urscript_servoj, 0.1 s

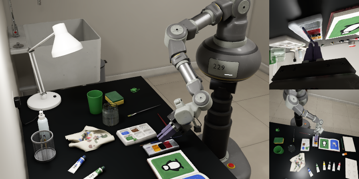R joints 42 104 61 83 24 -75 -64, 653 -143 52, 54 -56 -62, 72 69 0, 6. Torso joints 233. Camera 1628 162 831, -80 -35 -48, -40 92 0
servoj([0.7318, 1.8133, 1.0693, 1.4542, 0.4180, -1.3099, -1.1138])
rq_move(238)
set_torso([0.233])

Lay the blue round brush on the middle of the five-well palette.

servoj([0.7097, 1.8225, 1.0351, 1.4195, 0.4167, -1.2829, -1.0818])
rq_move(254)
set_torso([0.234])
